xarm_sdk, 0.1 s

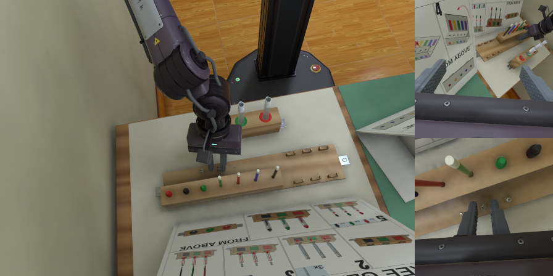R 519 -313 779, 30 -6 -95, -19 -98 0, 18. L 401 180 999, 55 -66 -51, -59 -74 33, 110. Base. Camera 740 -288 1426, -41 -6 -91, 9 99 -11
right.set_servo_cartesian([519.4, -312.7, 779.5, -179.9, -17.6, -11.0])
right.set_gripper_position(142)
left.set_servo_cartesian([401.4, 180.0, 999.0, 147.1, -52.8, -11.4])
left.set_gripper_position(850)
base.move(0.0, 0.0, 0.0)

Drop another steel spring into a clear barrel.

right.set_servo_cartesian([519.2, -312.2, 770.7, -180.0, -17.5, -11.0])
right.set_gripper_position(3)
left.set_servo_cartesian([401.4, 180.0, 999.1, 147.1, -52.8, -11.4])
base.move(0.2, 0.2, 0.0)
